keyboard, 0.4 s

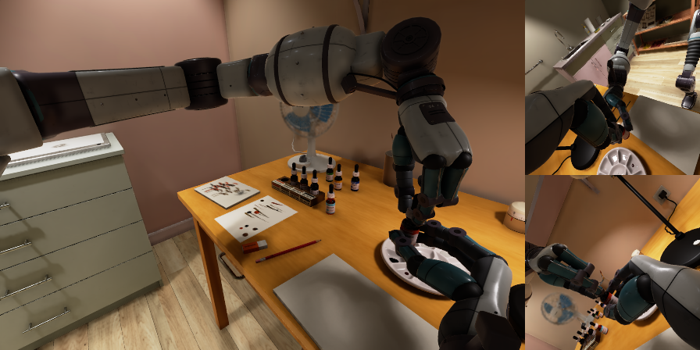R 227 268 321, -24 1 97, 97 -1 24, 21, tips 22 35 154, 33 77 154, 9 76 154. L 225 218 325, 0 100 -2, -3 2 100, 5, tips 25 -38 153, 24 -72 155, 9 -56 79. Base. Camera 410, -3 40 91, 100 7 0

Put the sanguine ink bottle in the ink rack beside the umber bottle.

R> d4 r1 s19 z5 thumb 0 -3 0 index -1 4 1 middle 0 3 0 L> a1 w3 q9 x5 thumb 1 2 2 index 0 -2 1
